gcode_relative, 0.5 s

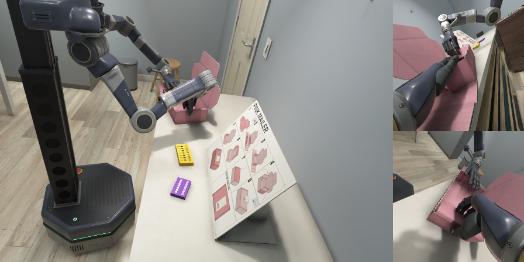R 490 -123 67, 0 3 -100, -4 100 3, 43, tips 15 16 125, 21 74 125, 4 75 126, -13 69 122, -28 72 109. L 469 107 8, 0 -55 -83, -23 81 -54, 30, tips 55 -104 75, 27 -143 97, 4 -154 102, -18 -145 97, -40 -123 85. Base. Camera 117 -1091 660, 34 75 -56, 94 -32 15

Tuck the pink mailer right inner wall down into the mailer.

T1 G91 G1 X0.0 Y0.0 Z0.0 A0.0 B0.0 C0.0 S41.2
T2 G91 G1 X-6.1 Y-0.7 Z-3.3 A-0.1 B3.6 C-0.2 S32.2
T2 M100 (thumb) -0.3 -0.6 -1.0
